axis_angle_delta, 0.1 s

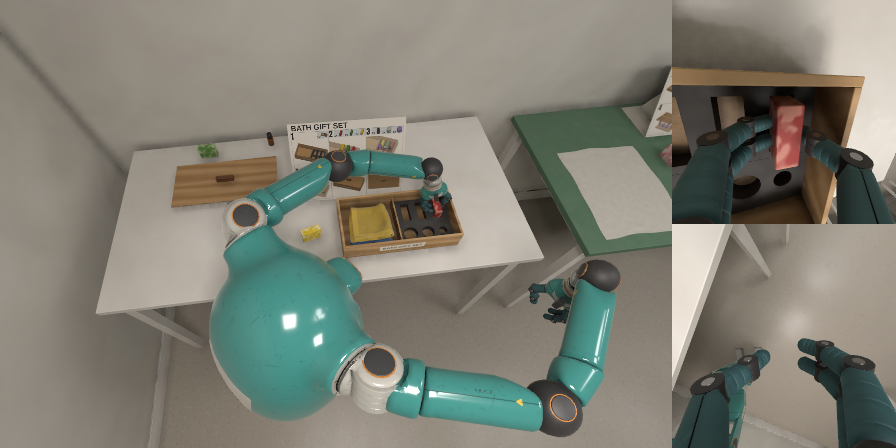R 530 -412 175, 1 1 -100, 0 -100 -1, 30, tips 0 -24 145, 12 23 147, -12 23 147. L 651 34 50, 24 -17 -96, 78 -55 30, 23, tips 0 21 146, 12 -19 146, -12 -19 146. Base. Camera -65 -248 1101, 32 39 -86, 75 -66 -2

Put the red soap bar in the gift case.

right position: 0.0 0.0 0.0; gripper: 3.0; thumb: 0.0 0.0 0.0; index: 0.0 0.0 0.0; middle: 0.0 0.0 0.0
left position: 0.0 0.0 0.0; rotation: -0.32 -0.95 -0.03 0.1; gripper: 2.5; thumb: 0.0 0.2 0.0; index: 0.0 -0.2 0.0; middle: 0.0 -0.2 0.0
base: 0.0 0.0 0.0
